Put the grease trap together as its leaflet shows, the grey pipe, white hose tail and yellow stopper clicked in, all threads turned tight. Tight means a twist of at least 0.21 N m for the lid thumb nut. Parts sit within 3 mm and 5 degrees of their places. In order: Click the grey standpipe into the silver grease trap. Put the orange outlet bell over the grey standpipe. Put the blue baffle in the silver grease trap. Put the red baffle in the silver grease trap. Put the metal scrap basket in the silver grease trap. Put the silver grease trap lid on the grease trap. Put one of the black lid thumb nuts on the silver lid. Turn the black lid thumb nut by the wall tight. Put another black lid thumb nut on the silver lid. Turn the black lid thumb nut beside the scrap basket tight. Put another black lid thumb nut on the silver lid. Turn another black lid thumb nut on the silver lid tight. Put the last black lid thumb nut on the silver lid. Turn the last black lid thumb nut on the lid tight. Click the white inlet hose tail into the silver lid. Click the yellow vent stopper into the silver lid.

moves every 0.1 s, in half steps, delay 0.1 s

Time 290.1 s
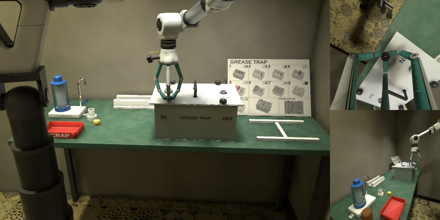C522 R502599525500600500502500600022t500484698i516509699m485510699e539490453

R498502499t500510497i477491491
R498506499
R498508499
R496506499501508498500
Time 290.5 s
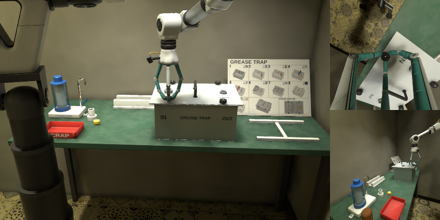C522 R502600525500600500502500600022t500484698i516509699m485511699e539490453

R496504499500544500500
R496500499500588500500i476493491m521490491
R496500499500620500500e501506496
R496500499500630500500
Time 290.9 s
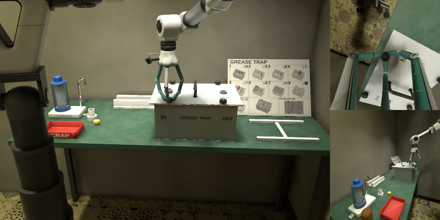C522 R502601525500600500533500595022t500484698i516509698m485511698e539490454

R498500499500634500500m520489492e501514490
R499500498500634500500
R499498498500636500500
R499500498500634500500e501508496
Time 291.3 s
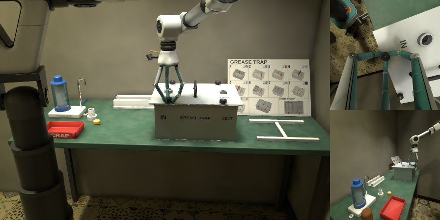C522 R501601525500600500585500552022t500484698i516510698m485510698e539492453

R499500498500636500500
R499500498500636500500e502510494
R499500498500636500500
R499500498500634500500e500512492
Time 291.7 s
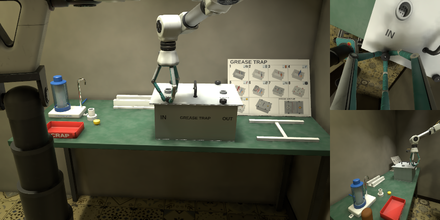C522 R501601526500600500597500474022t500484698i516510698m486510698e539493453

R499498496500634500500m519489492
R499498496500634500500
R499498496500634500500
R497500495500636500500
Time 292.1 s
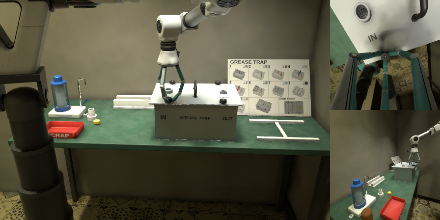C522 R502601526500600501549501413022t500483698i515509698m485509698e539494452

R497500495500636500500
R497500495500636500500
R497498497499634502500t500512497i478492492m519490493
R497498497499634502500
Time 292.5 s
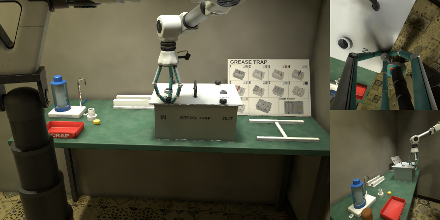C522 R502601526500600501471501404022t500483698i515509698m485509698e539493452

R497498497499634502500
R497500497498636499500
R497500497498636499500
R497500497500634500500
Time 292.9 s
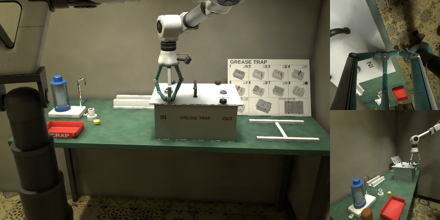C522 R502601526500600501411500454022t500482699i515509698m485509698e539493452

R497498497500634500500
R497498497500634500500
R497500497499636502500i480491492
R497500497499628502500t500509497i485493494m515492494
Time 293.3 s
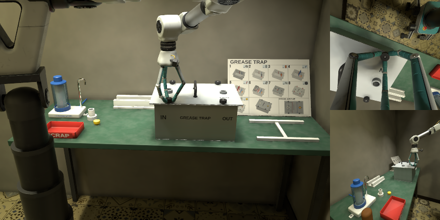C522 R502601525500600500405500532022t500483699i515509698m484509698e539492453

R497500497500592500500t500503499i495498498m505497498
R497498497500548500500t500499500i500501500m499500500
Rt500498500i501501500m499500500
R498498499500496500500t500498500i501501500m499500500
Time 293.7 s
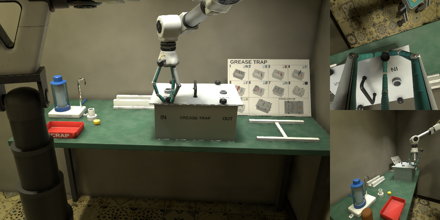C522 R502601525500600500440500580024t500482699i516509698m483510698e539492453

R498498499500456500500t500498500i502501500m499500500
R498498499500410500500t500498500
R498498499500378500500
R498498499500364500500t500499500
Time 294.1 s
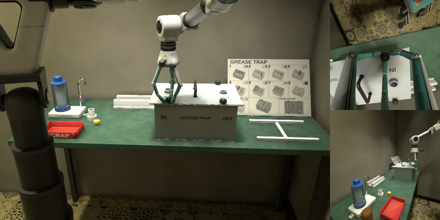C522 R502601525500600500425500566029t500480699i518511698m481510699e539491453

R498498499500362500500t500498501i501500501
R498496499500362500500i501501501m499501501
R496496499501362498500i502501501
R497496497501362498500
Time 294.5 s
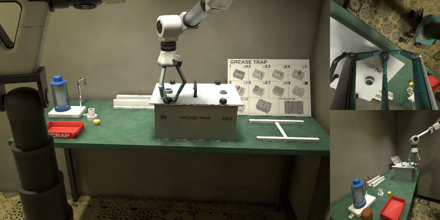C522 R502601525500600500402500481032t500477700i519511699m480511699e539488455

R496498499500362500500
R499498498500362500500e502538478
R498498499500362500500
R498498499502358501500
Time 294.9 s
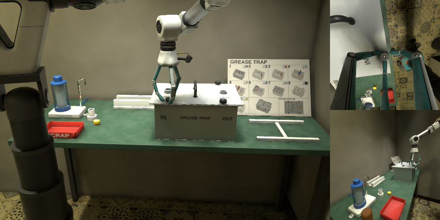C522 R502601525500600500438500422033t500477700i520512699m480511700e539487456

R497500497500352500500
R498498499500358500500
R496496499500360500500
R498498499500362500500
